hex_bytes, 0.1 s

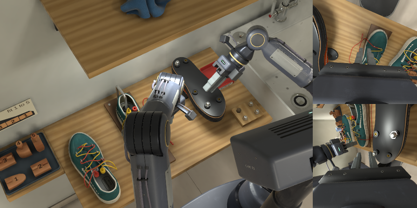R 184 1098 746, -60 71 -37, 61 71 37, 22. L 43 1175 656, 0 100 0, -71 0 -71, 12. Base. Camera 2135, 0 85 53, 100 -1 0

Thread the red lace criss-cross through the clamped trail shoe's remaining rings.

800800800800800800CC88387DE8E27FE80A86FE3C800800800
